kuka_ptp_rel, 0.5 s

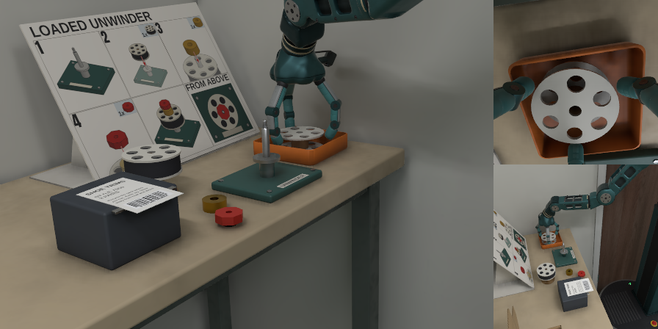R joints 20 30 54 -15 -47 -157, 567 -198 39, 0 0 -100, -80 60 0, 95, tips 0 -56 152, 48 28 152, -49 28 153. Torso joints 825. Base. Camera -101 746 346, 62 -73 -30, -77 -63 -5

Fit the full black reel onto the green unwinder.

PTP_REL {A1 0.02, A2 -1.25, A3 9.45, A4 1.67, A5 -7.94, A6 -2.63}
GRIP(94.9)
